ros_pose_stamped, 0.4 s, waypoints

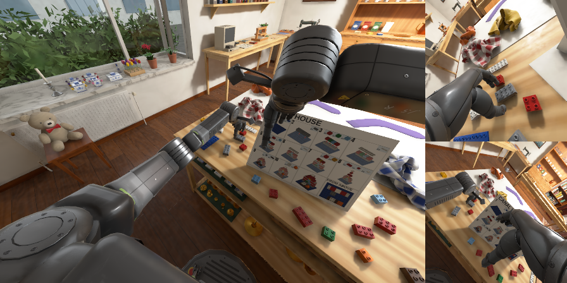R 437 25 331, 0 0 -100, 100 0 0, 96, tips 15 -12 123, 21 106 124, 4 106 125, -13 107 122, -28 104 102. L 706 165 55, -1 0 -100, -98 19 1, 54, tips 15 -13 124, 24 -81 126, 6 -82 125, -10 -40 66, -21 -39 59. Base. Head 25 42. Camera 95 35 594, 64 31 -70, 42 -91 -2
right_pose: {position: {x: 0.4368, y: 0.0248, z: 0.3310}, orientation: {x: 0.707, y: 0.707, z: -0.003, w: 0.001}}
right_gripper: {position: 0.0960}
right_thumb: {thumb_x: 0.0149, thumb_y: -0.0120, thumb_z: 0.1231}
right_index: {index_x: 0.0211, index_y: 0.1056, index_z: 0.1242}
right_middle: {middle_x: 0.0039, middle_y: 0.1063, middle_z: 0.1253}
right_ring: {ring_x: -0.0125, ring_y: 0.1067, ring_z: 0.1216}
right_little: {little_x: -0.0282, little_y: 0.1044, little_z: 0.1022}
left_pose: {position: {x: 0.7062, y: 0.1653, z: 0.0555}, orientation: {x: 0.638, y: -0.770, z: -0.003, w: 0.002}}
left_gripper: {position: 0.0535}
left_thumb: {thumb_x: 0.0153, thumb_y: -0.0129, thumb_z: 0.1243}
left_index: {index_x: 0.0235, index_y: -0.0812, index_z: 0.1256}
left_middle: {middle_x: 0.0064, middle_y: -0.0817, middle_z: 0.1251}
left_ring: {ring_x: -0.0098, ring_y: -0.0400, ring_z: 0.0663}
left_little: {little_x: -0.0210, little_y: -0.0393, little_z: 0.0595}
base: {forward: 0.0000, left: 0.0000, turn_left: 0.000}
head: {pan: 0.431, tilt: 0.733}

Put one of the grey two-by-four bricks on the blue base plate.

right_pose: {position: {x: 0.4363, y: 0.0248, z: 0.3312}, orientation: {x: 0.707, y: 0.707, z: -0.002, w: 0.001}}
left_pose: {position: {x: 0.7159, y: 0.1575, z: 0.0551}, orientation: {x: 0.638, y: -0.770, z: -0.002, w: 0.000}}
left_gripper: {position: 0.0537}
left_thumb: {thumb_x: 0.0153, thumb_y: -0.0131, thumb_z: 0.1243}
left_index: {index_x: 0.0236, index_y: -0.0808, index_z: 0.1256}
left_middle: {middle_x: 0.0065, middle_y: -0.0811, middle_z: 0.1252}
left_ring: {ring_x: -0.0099, ring_y: -0.0400, ring_z: 0.0659}
left_little: {little_x: -0.0207, little_y: -0.0393, little_z: 0.0595}
